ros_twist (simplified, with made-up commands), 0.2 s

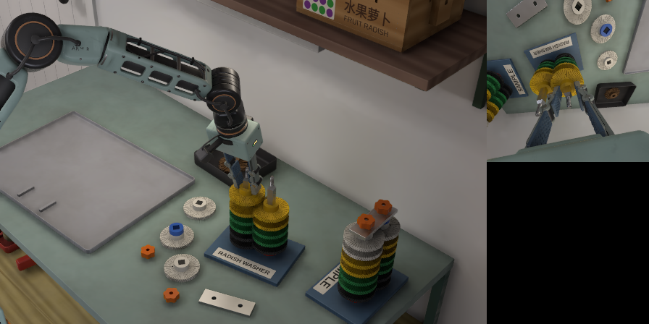R 673 -107 191, 28 5 -96, -22 98 -1, 32. Base. Camera -165 -939 1116, 57 57 -59, 71 -70 0

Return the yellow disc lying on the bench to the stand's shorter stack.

twist: {linear: {x: -0.001, y: -0.002, z: -0.031}, angular: {x: 0.00, y: 0.00, z: 0.00}}
gripper: {position: 0.000}
cmd_vel: {linear: {x: 0.000, y: 0.000}, angular: {z: 0.00}}
